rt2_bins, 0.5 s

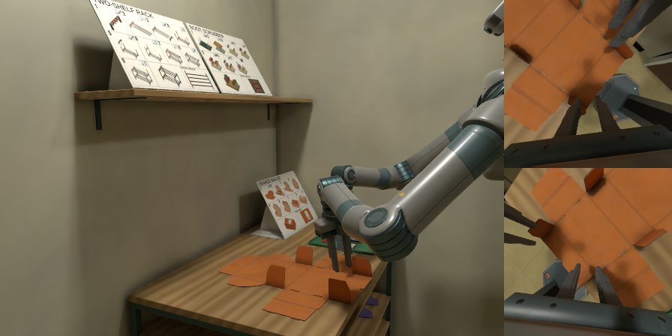R 546 -24 929, -6 20 -98, 58 -79 -19, 36. L 504 146 930, -9 -19 -98, -70 -69 19, 36. Base. Camera 188 1375 1412, 45 -88 -13, -89 -45 -2

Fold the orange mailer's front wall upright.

0 151 142 123 114 119 197 183 127 138 128 142 117 59 184 128 128 128
